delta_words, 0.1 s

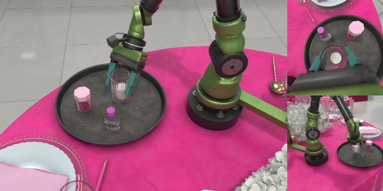R -59 631 646, -30 83 -47, -84 0 54, 61. Camera 1475, 2 72 69, 100 -2 0

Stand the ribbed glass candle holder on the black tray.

R down 16 close 9
